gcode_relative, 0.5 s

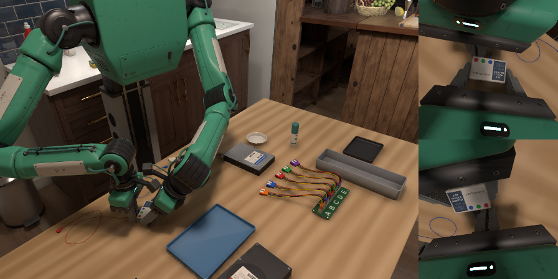R 436 -302 14, -1 1 -100, 59 -81 -1, 3. L 452 -257 17, -52 -38 -77, -59 81 0, 69. Base. Camera 1040 -519 644, -65 54 -54, 66 75 -4

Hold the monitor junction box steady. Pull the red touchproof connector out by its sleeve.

T1 G91 G1 X-9.6 Y-7.2 Z-0.5 A0.3 B0.0 C0.0 S0.0
T2 G91 G1 X0.0 Y0.0 Z0.0 A0.0 B0.0 C0.0 S57.5
